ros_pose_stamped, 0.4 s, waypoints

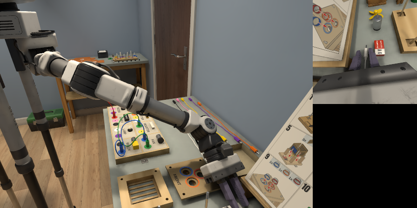R 757 -584 816, 11 -78 -62, -99 -16 3, 23. Base. Camera 455 -869 1285, 25 87 -43, 96 -28 -3
pose: {position: {x: 0.7570, y: -0.5836, z: 0.8157}, orientation: {x: 0.688, y: -0.579, z: 0.326, w: 0.292}}
gripper: {position: 0.0230}
base: {forward: 0.0000, left: 0.0000, turn_left: 0.000}

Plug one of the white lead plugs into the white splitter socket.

pose: {position: {x: 0.7571, y: -0.5836, z: 0.8156}, orientation: {x: 0.687, y: -0.581, z: 0.323, w: 0.294}}
gripper: {position: 0.0000}
base: {forward: 0.0002, left: 0.0004, turn_left: 0.000}
